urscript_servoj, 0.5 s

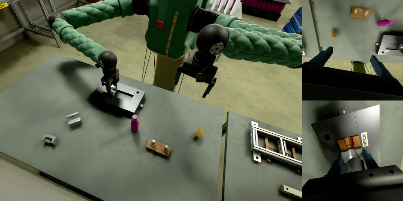R joints 79 40 -84 119 -98 93 -20, 649 -80 73, 0 0 -100, -99 -15 0, 56. L joints 118 64 -100 118 108 -97 55, 641 331 326, 0 0 -100, 0 -100 0, 110. Torso joints 641. Base. Camera 1098 354 763, -57 -23 -79, -48 87 9
servoj([1.3813, 0.6975, -1.4600, 2.0779, -1.7173, 1.6306, -0.3488]) # right
rq_move(126) # right
servoj([2.0540, 1.1107, -1.7393, 2.0605, 1.8780, -1.7012, 0.9536]) # left
rq_move(0) # left
set_torso([0.641])
set_base([0.000, 0.000, 0.0000])

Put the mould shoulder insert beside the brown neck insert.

servoj([1.3684, 0.7016, -1.4668, 2.0734, -1.7299, 1.6219, -0.3554]) # right
rq_move(149) # right
set_base([0.000, 0.000, 0.0001])
